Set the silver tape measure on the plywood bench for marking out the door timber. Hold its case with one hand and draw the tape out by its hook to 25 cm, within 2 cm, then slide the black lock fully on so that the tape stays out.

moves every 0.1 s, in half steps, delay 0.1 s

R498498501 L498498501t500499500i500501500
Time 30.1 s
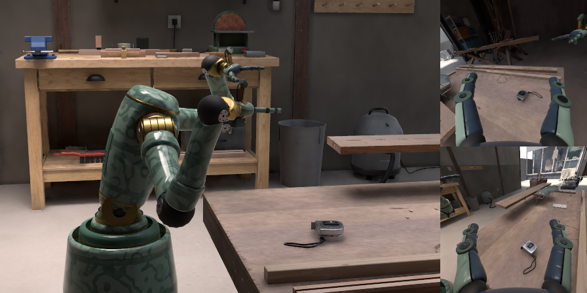C513 R525556602567507574574503433083t500451596i500549597e475611580 L522544685563507422424530442083t500550596i500451597e502590757

R502504506501502502500 L498502499t500490500i500512500
R509516510501502504500 L501508496500498500500t500488500
R522534519505506511500 L504518493501496502500t500489500i500511500
R534552525509510518500 L509526487501492504500t500492499i500510499
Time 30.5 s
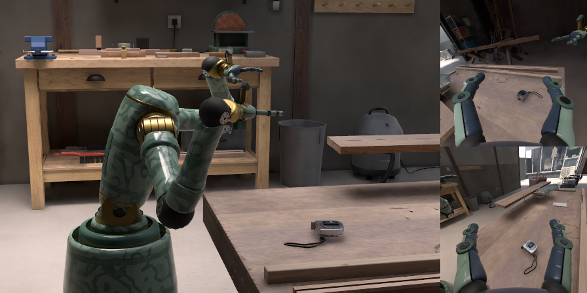C513 R527559603567508573573506432083t500450596i500549597e474612581 L523546684563507423425530441068t500540597i500461597e502591757

R543564533511512524500 L512534482502490506500t500494500i500511500
R547570534512514528500 L513538480500490506500t500495500i500511500
R545568535513514530500 L513540480500490506500t500495500i500512500
R542564532513514532500 L514540477502490506500t500494500i500512500
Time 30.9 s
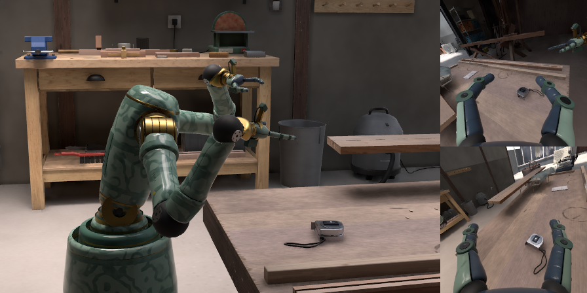C513 R537573610572515568564525427083t500450596i500549597e472619584 L526553680568510427428527436049t500532597i500473597e503594754

R541558528511514532500 L514540477502490506500t500493500i500512500
R539554526509514533500 L514542477502490508500t500492500i500505500
R535550527509514533500 L513542480500490508500t500490500i500505500
R532548526507514533500 L513544480500488506500t500488500i500504500
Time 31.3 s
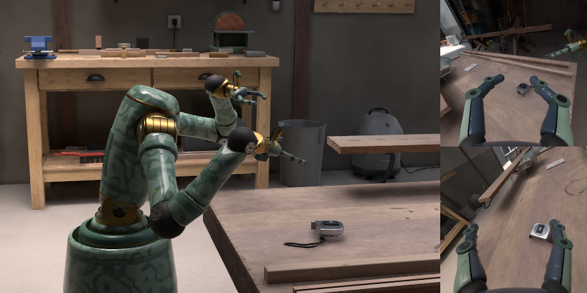C513 R546586615574527562548544424083t500450596i500549597e470619584 L529563675573515433431524431029t500524597i500484597e504599750

R531544522506512534500 L513546480502488506500t500494499i500511497
R529540521506512534500 L512546478502490508500t500482492i500529484
R527538521503514532500 L514546475500488508500t500493498i500509497
R524536520501514531500 L516548475500488508500t500500501i500492503
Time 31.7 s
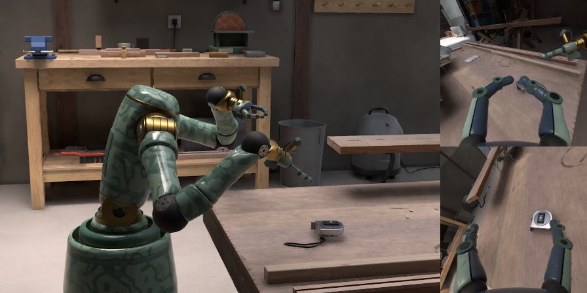C513 R553596620570542557527558423083t500450596i500549597e472614582 L533573670577520439436521426000t500509593i500501591e504604745

R521532517500514529500 L518552474501488510500
R519528515500512527500 L518554476501488510500t500504502
R517524514498512523500 L515548479500488508500
R512520513498512521500 L512538482500490506500e501508487
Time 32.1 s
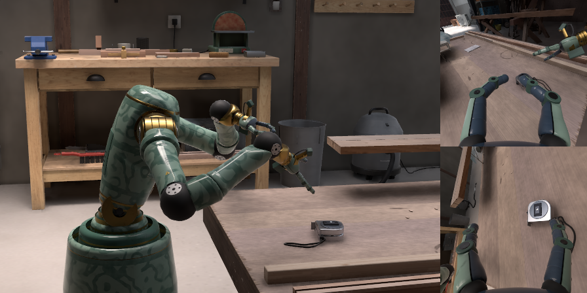C513 R558604623565557550507561421083t500450596i500549597e477606579 L537584665581525446442517420014t500513596i500488597e504609739

R512518511497510520500 L508528485500494506500e508480506
R511516509497510520500 L505520490499496504500e513462515
R509518510497512520500 L504518493499496504500e513458515
R510520512496512522500 L507518494501496504500e512460511
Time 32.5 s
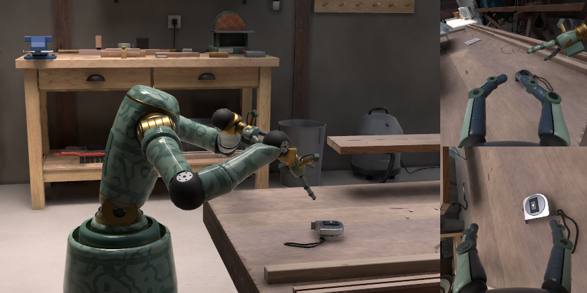C513 R561608626560567544491560420083t500450596i500549597e482600578 L539590662582528450445514418015t500513596i500487597e505607739

R512520513494514523500 L506518492501494504500e510462507
R512520513495516524500 L506518492499494504500e509462504
R513522515493518527500 L506520492499496504500e509464504
R513524515491520527500 L506524492500494506500e510468497
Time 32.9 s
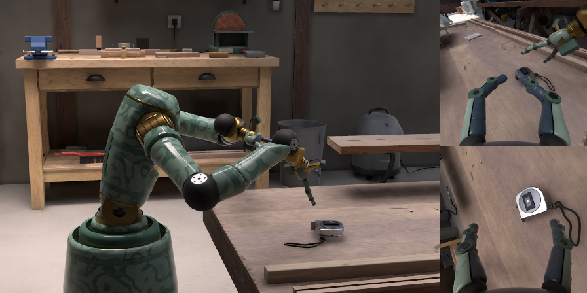C513 R563613628551579535472554420083t500450596i500549597e490602582 L541595660583531453448513416015t500513596i500487597e507598741

R513522515489522528500 L509530489500494508500e509472489
R513520515489522528500 L510534485500492508500e510476483
R513520515489524528500 L513542482501490510500e509486474
R510520514491524526500 L517550479501488512500e508498469
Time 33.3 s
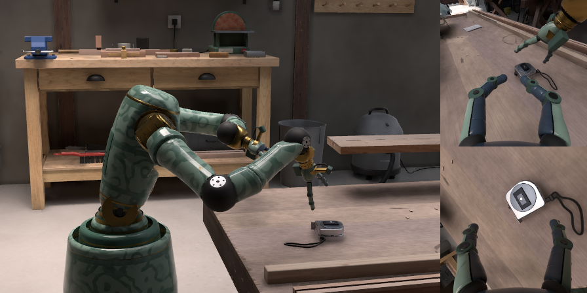C513 R567619631537590522450539423083t500450596i500549597e500605590 L543602657583536458452510413015t500513596i500487597e509592739

R510520514491524526500 L516556477499488513500e505510465
R510520514489524526500 L516556477499490513500
R510518514488526524500 L517554479499490513500
R508518512488526524500e533488536 L517550480500490515500
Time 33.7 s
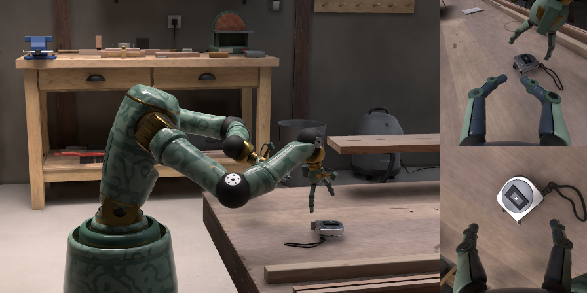C513 R569624633522597509430522432083t500450596i500549597e508605598 L548614652582544465458506409015t500513596i500487597e511593731

R506516513490526524500e532482530 L515548481499490513500
R505514511492524521500e527480528 L514546483501490512500
R505510509494518514500e521484523 L514546483501490512500e497512468
R504506505494512508500e513488515 L512542484499492513500e499500467
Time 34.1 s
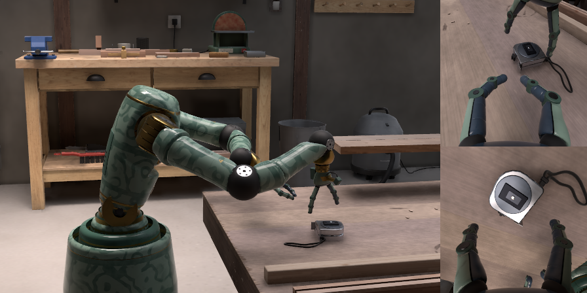C513 R571627635507600500417505445083t500450596i500549597e514602605 L551625648580552471465503406015t500513596i500487597e510599724

R501504502497508505500 L511536487499492511500e500500471
R499500502499504504500e506492507 L508528491500494508500
R499500502499502502500e506492505 L505518494501496504500
R499500502498502501500 L503510495501498502500
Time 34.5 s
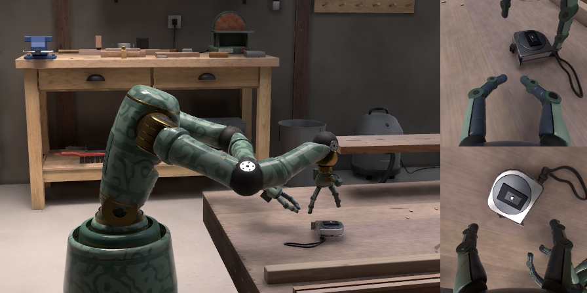C513 R571628636502600497414501449083t500450596i500549597e516600606 L554633646578558475470500405015t500513596i500487597e510599718

R499498502500502500500 L501504498
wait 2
L499498502
hold
R496498501
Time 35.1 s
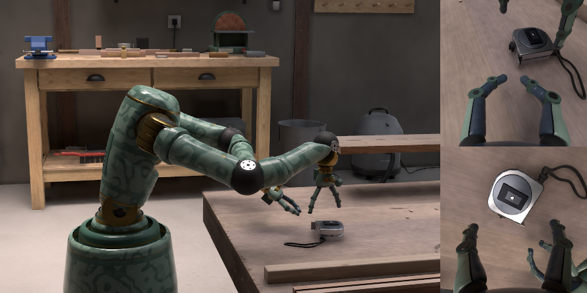C513 R571628636502600497413501450083t500450596i500549597e516599607 L554634645577559476470500405015t500513596i500487597e510600717

L497496503
R496496501
R496496501
hold
hold
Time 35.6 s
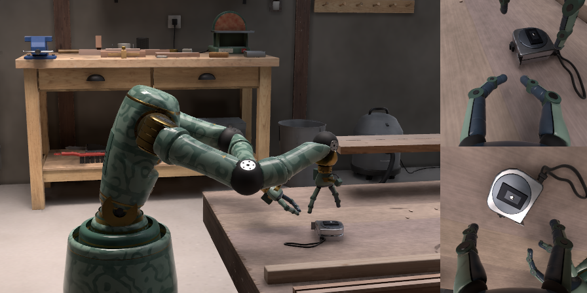C513 R571628636502600497414501450083t500450596i500549597e516599606 L554634645577559476470500405015t500513596i500487597e510600717

R498516501t500505500i500495500 L500500500
R498532501 L504502499
R498542501t500505500 L507506496
R496544501t500504500i500496500 L509508493
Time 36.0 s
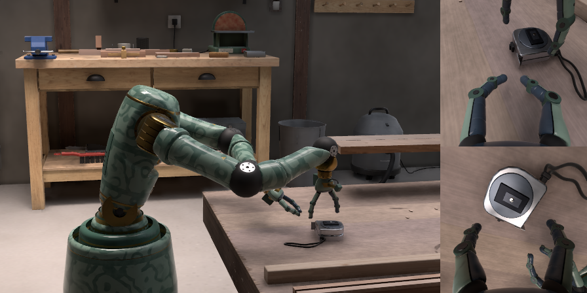C513 R571633636502600497414500450078t500455597i500544597e516601606 L555634645577559476470500405015t500513596i500487597e510600717

R496538501t500504500i500496500 L510508493
R498528501i500496500 L512508492
R498514501t500503500i500496500 L514510492
Ri500496500 L514510492500498500500
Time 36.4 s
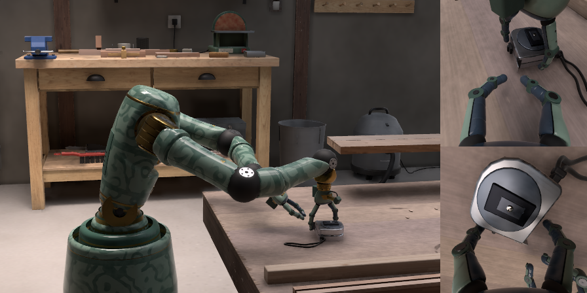C513 R571641636502600497414501450070t500459597i500540597e515604606 L558637643577559476470500405015t500513596i500487597e509601714

Rt500502500i500496500 L512510492
Rt500503500i500496500 L509508495
Ri500496500 L507506496
Rt500503500i500496500 L508504498
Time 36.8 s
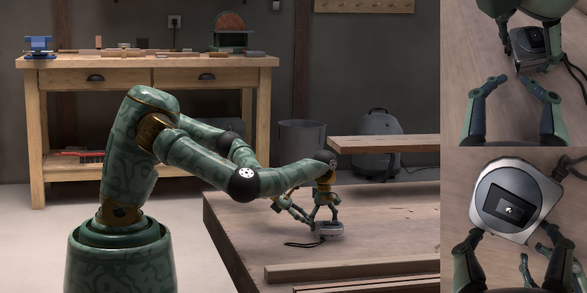C513 R571641636502600497414501450062t500462597i500536597e514604606 L561639641578559477471500404015t500513596i500487597e508602711

Rt500498500i500496500 L506504498
Rt500497500i500496500 L506504498
Ri500496500 L506504498
Ri500496500 L506504498
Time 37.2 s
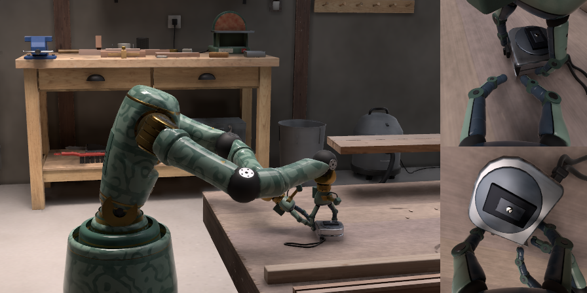C513 R571641636502600497414501450059t500461597i500531597e514604606 L562641641578559477471500404015t500513596i500487597e508602709

Ri500495500 L504502499
Ri500495500
Rt500503500i500499500 L500500500
Rt500506500i500496500
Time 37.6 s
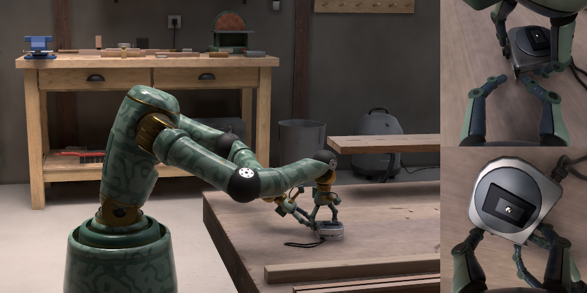C513 R571641636502600497414501450056t500460597i500528597e514604606 L564641640578559477471500404015t500513596i500487597e507603708

hold
Rt500505500i500495499
L497496503
hold
Lt500495500i500505500
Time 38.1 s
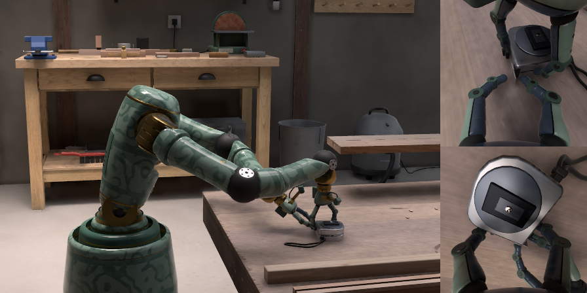C513 R571641636502600497414501450052t500464596i500527597e514604607 L564641640578559477471500404015t500513596i500487597e507603708

Ri500495500 L498498501
Lt500495500i500505500
Lt500495500i500505500
Lt500495500i500505500
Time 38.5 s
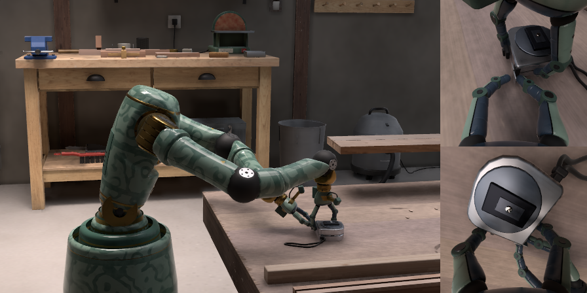C513 R571641636502600497414501450052t500464596i500527597e514604607 L564641640578559477471500404006t500508596i500492597e507603708

Lt500495500i500505500
L498498509t500496498i500506497
L498498523t500484490i500522484
L498498544t500474476i500534463
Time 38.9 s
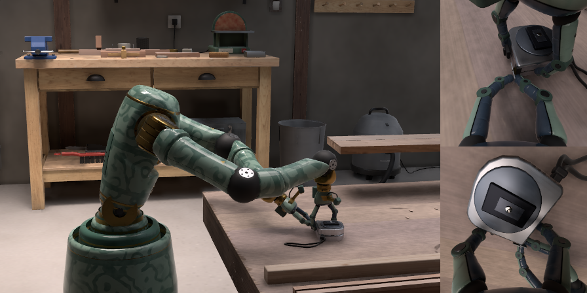C513 R571641636502600497414501450052t500464596i500527597e514604607 L564641641578559477471500404000t500505597i500496597e507603708

L496498566t500469467i500535451
L497496582t500470468i500534452
L497496590i500535452
L496498595
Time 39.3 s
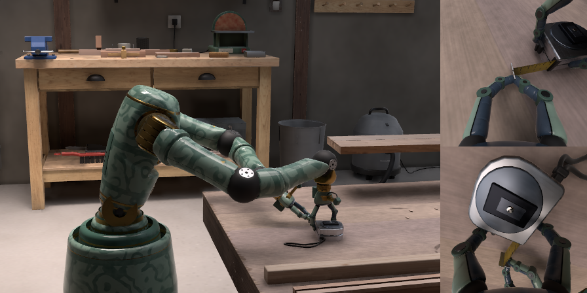C513 R571641636502600497414500450052t500465596i500528597e514604606 L564641656578559477471500404000t500504595i500497595e509603721

L496498595
L496498595
L496498595e480486581
L496498595e475482580
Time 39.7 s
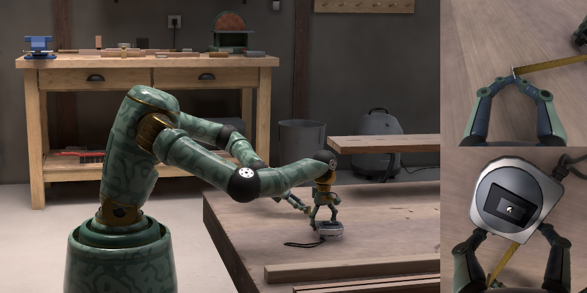C513 R571641636502600497414501450052t500465597i500529597e514604606 L563641676578559477471500404000t500504595i500497595e507602740

L496496595
L497498590
L497498582
L495498564
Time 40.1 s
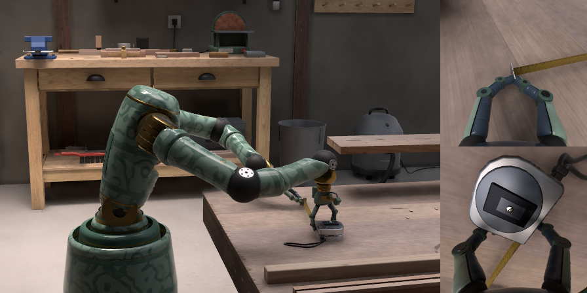C513 R571641636502600497414501450052t500465597i500529597e514604606 L563641695578559477471500404000t500504595i500497595e500599756

L496498543
L496498524
L499498511
hold
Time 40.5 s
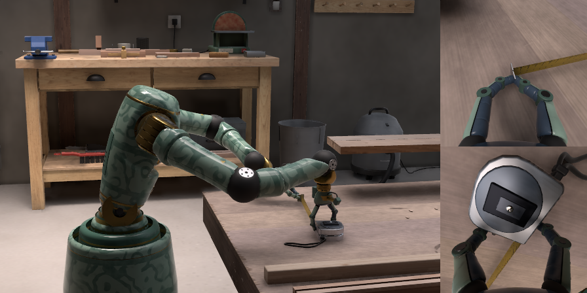C513 R571641636502600497414501450052t500465597i500528597e514604606 L563641703578559477471500404000t500504595i500497595e496597763

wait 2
R496498501t500506500i500486498
R494498502t500513499i500478495
R494498502t500517498i500474492
R494496502i500476493
